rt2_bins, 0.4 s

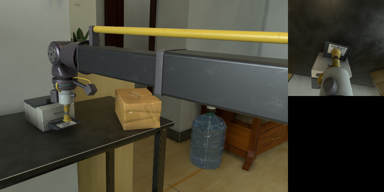R 584 749 819, 0 0 -100, -99 16 0, 40. Camera -57 488 1087, 96 6 -27, 7 -100 3

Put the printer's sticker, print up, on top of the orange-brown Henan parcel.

0 126 129 121 126 127 128 0
